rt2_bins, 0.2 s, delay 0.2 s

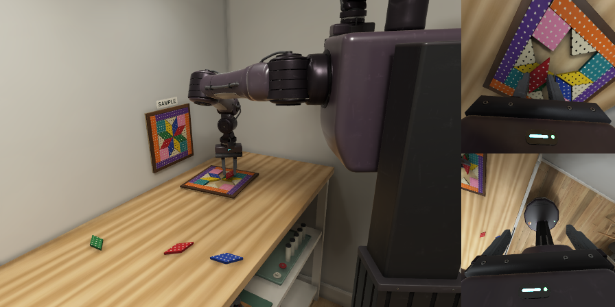R 307 28 471, 0 0 -100, 0 -100 0, 110. L 534 410 45, -1 -1 -100, -11 99 0, 34. Base. Camera -601 308 528, 94 8 -33, 7 -100 -4

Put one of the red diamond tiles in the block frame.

0 128 128 128 128 128 128 0 136 135 126 128 128 142 199 128 128 128
